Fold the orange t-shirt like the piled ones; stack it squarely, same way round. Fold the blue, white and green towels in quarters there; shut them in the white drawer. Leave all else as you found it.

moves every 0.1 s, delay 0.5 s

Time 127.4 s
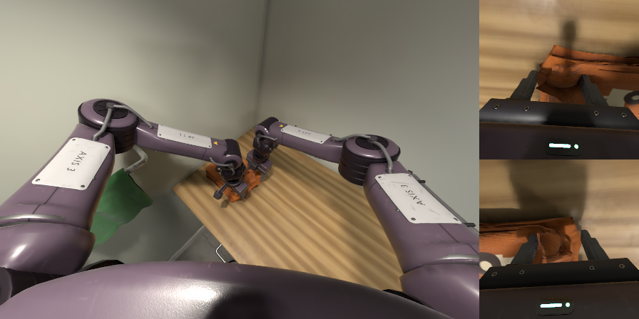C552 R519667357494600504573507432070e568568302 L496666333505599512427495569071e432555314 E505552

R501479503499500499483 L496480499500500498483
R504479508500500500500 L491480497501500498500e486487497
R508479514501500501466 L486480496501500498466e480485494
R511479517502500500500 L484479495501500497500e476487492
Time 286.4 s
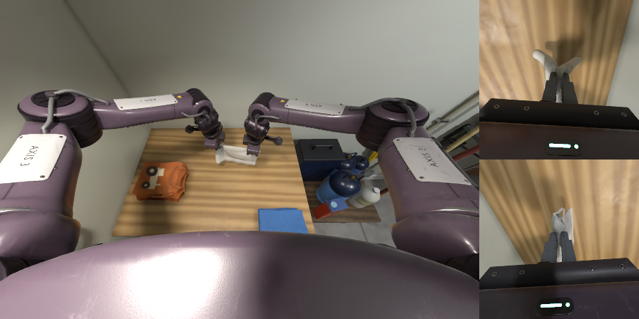C558 R514652356501597523480523405007e575561308 L475652365509597522520476595007e416555306 E500558

R497499499501507499500 L500498507501507500500
R499499499 L500499504501504500500
hold
R500499498500501501500
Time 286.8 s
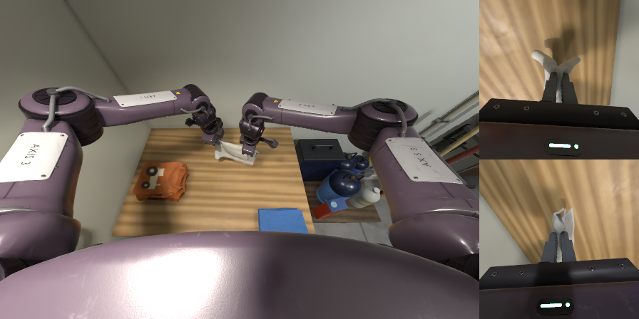C558 R512652356505597525467525409007e572562309 L474652370512597523533474591007e417555306 E500558

R501499498
hold
hold
R500499499 L499499498
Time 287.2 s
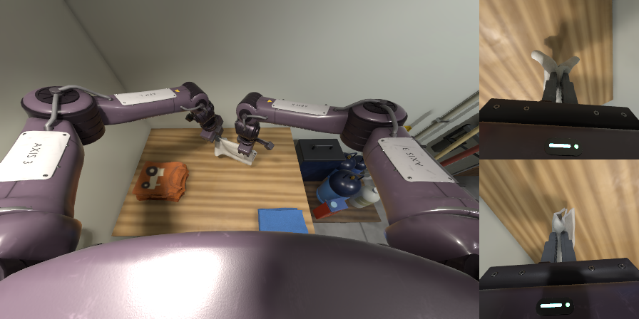C558 R510652356508596525460526412007e569563309 L474651373514596523540473588007e418554306 E500558

R499499499
R499499498 L499499498
hold
hold
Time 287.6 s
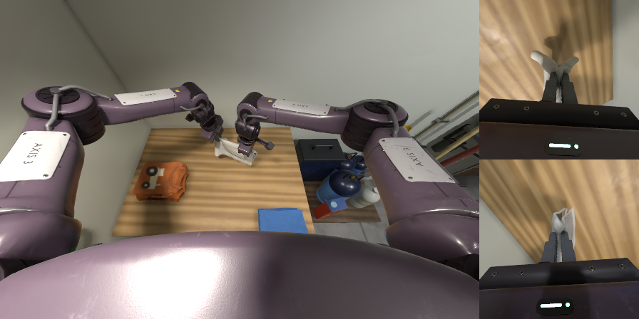C558 R510652356507596525460526412007e569563309 L474651373514596523540473588007e418554306 E500558

hold
hold
hold
hold
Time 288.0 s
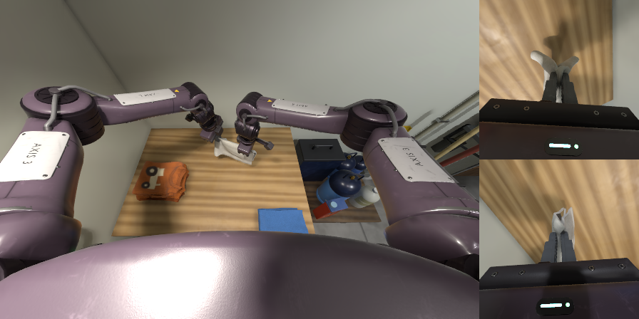C558 R510652356507596525460526412007e569563309 L474651373514596523540473588007e417554306 E500558

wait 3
B495500507
B484500521
L499498496500501500500 B473501537
B463501550
B456500560
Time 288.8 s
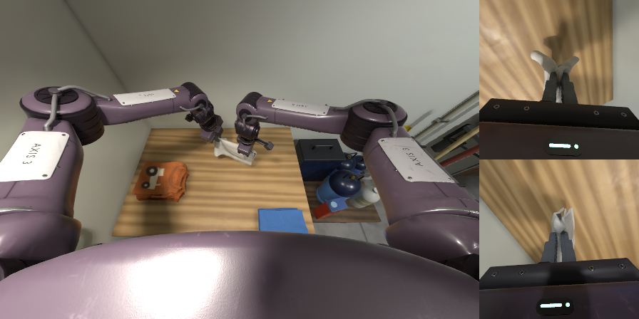C558 R510652356507596525460526412007e569563309 L474651373514596523540473588007e417554306 E500558

B451499566
B450499568
B452500565
B456500559
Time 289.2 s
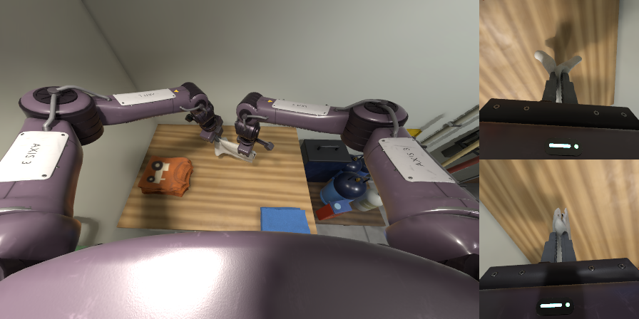C559 R510652355507597525459525412007e568563306 L474652371514597522540474588007e416554303 E500558

L503501502500499500500 B463500550
R502500500500499500500 B473500538
B484500523
hold
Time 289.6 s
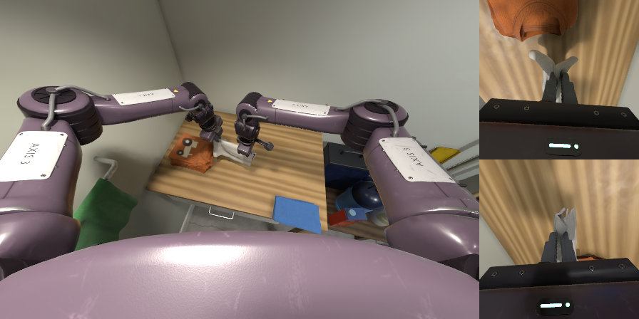C558 R510651356508596526459526413007e571563310 L474651372515596523541473587007e418554307 E500558

hold
hold
hold
L499496495500499500500
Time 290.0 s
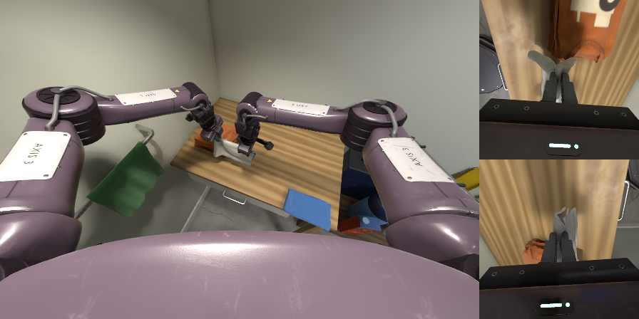C558 R511651357508596526459526413007e570563311 L474651374515596523540473587007e419555308 E500558

L498496494
hold
hold
hold
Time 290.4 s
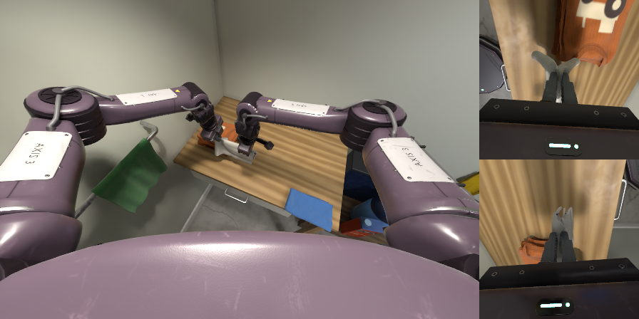C558 R510652357507597525459526412007e569563309 L474652373514596522541474588007e418555306 E500558

hold
hold
hold
hold
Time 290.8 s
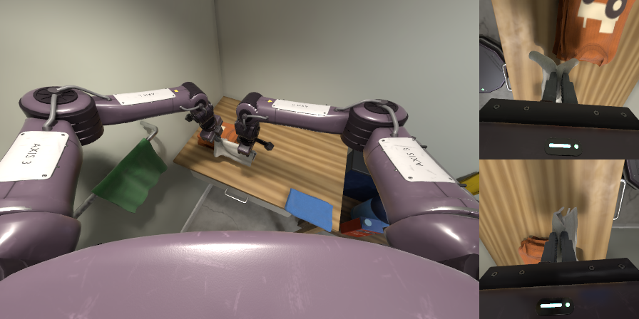C558 R510651356507596526459526412007e570563310 L474651373514596523540473588007e417554307 E500558

L500498498
hold
hold
hold
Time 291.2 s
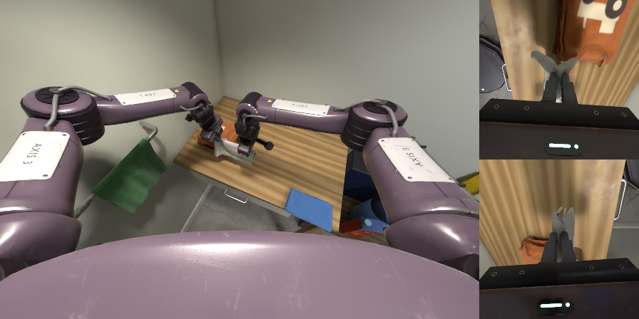C558 R510652356507596525459526412007e569563309 L474652373514596522540474588007e417554306 E500558

hold
hold
hold
R507503498501499499500 L506503498501499500500
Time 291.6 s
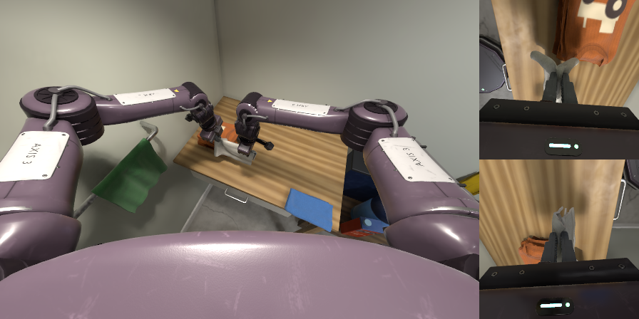C558 R510651356507596525459526412007e569563309 L474651373514596522540474588007e417554306 E500558

R513507498 L512507497502499499500
R515509497502500499500 L516509497
R516509497502500499500 L517509497502500499500
R516510496502499499500 L516510497503500499500
R516510496503499499500 L515510496503500499500
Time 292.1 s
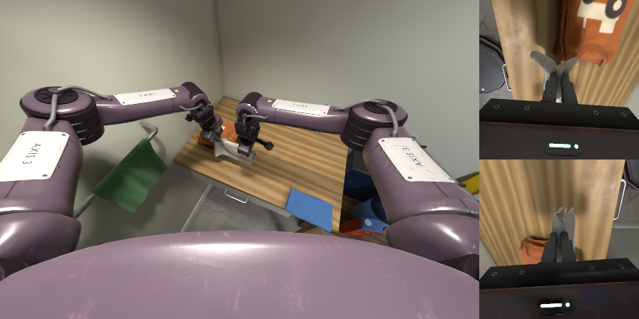C558 R510652356507596525459526412007e569563309 L474651373514596522540474588007e417554306 E500558

R515511496503500498500 L515510496503499499500
R515512496503500498500 L515511495503499498500
R514512495504500498500 L514512496504500498500
R512511496504500498500 L512512496504500498500
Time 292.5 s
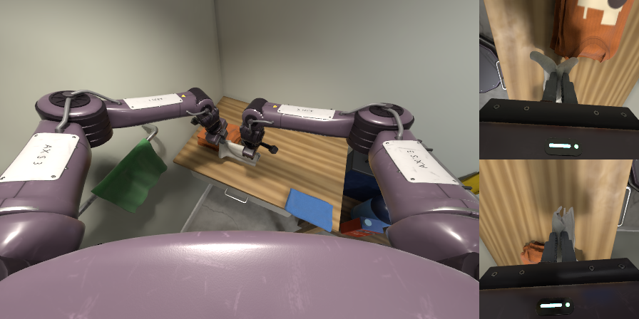C558 R516655356509596528460529413007e574564308 L480655372515596525540471587007e420557307 E500558

R511511496504500498500 L511511495504500498500
R510511496505500498500 L510511496505500498500
R508511496505500498500 L508511496505500498500
R506510496505500498500 L506510496505500497500
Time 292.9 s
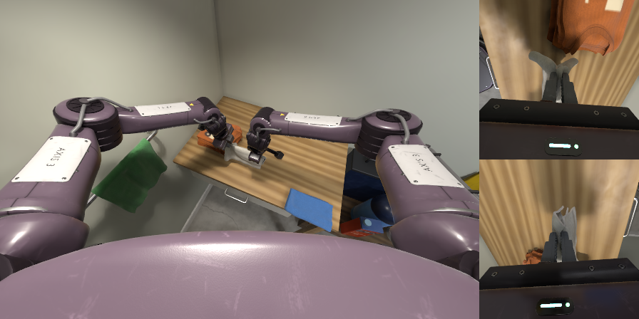C558 R523661354511594532461533414007e579567306 L487661371517594529539467586007e423561307 E500558

R504510497505500497500 L503510497505500497500
R501510497505500497500 L501510498505500498500
R496509496506500497500e490505502 L497509495506499498500
R492508492506500497500 L492508492507499497500
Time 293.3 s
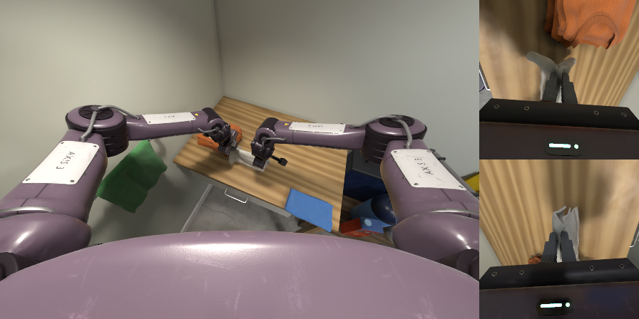C558 R528667353514591538462541417007e582570304 L492667370520592535538460583007e425567307 E500558

R488507488506500497500 L487507488507500497500
R485507485506500496500 L485507485507500498500e483503493
R484507485506501496500 L484507485506499498500e484502493
R484508486505501497500 L484508487506499498500
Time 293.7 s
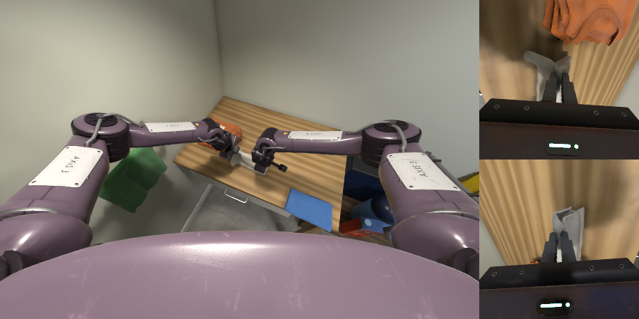C558 R530671352517588544463547420007e582572304 L494672369522589540537454581007e424570306 E500558

R484508488505500497500 L484508488506500498500
R484508490505501497500 L484509489505500498500
R483509491504501498500 L483509491504499498500
R482509491504500498500 L482509492504499499500
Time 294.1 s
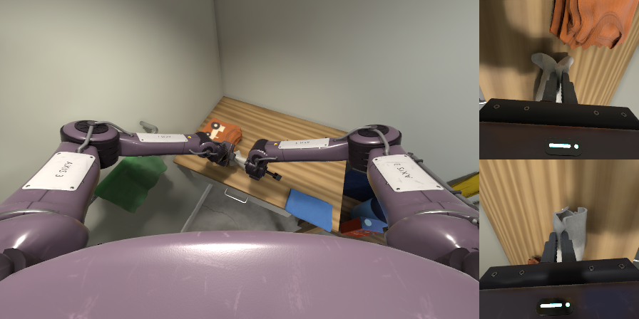C558 R525675348521583551465555424007e575576304 L489675364525584549535445576007e416572302 E500558

R483509491504500498500e475510496 L483509491505500499500
R483509491503500498500 L484509491505500498500e488511487
R484509491503500498500 L484509491504500498500e488512486
R486509490504500498500 L485509491503500499500e490512487
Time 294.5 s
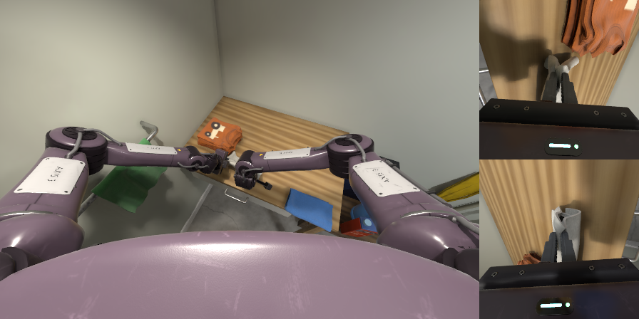C558 R518679343525579557467562429007e566583303 L482679359527579555533439572007e409573299 E500558

R487509490504500499500 L487509491503500499500e491512487
R489509490503500499500 L488509490503500499500e494511489
R490509490502500499500 L489509491504500499500
R490508491503500499500 L490509491503500498500
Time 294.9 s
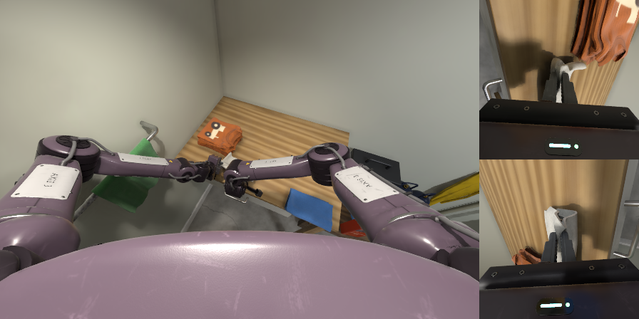C558 R510684340527575560469566432007e556589301 L474684356528575560531434568007e404576294 E500558

R490509491503500499500 L491509491503500498500e496509490
R491508491502500499500 L491508490503500499500e495511488
R492507490502500499500 L492507491e497509490
R493507491502500499500 L492507492502500499500
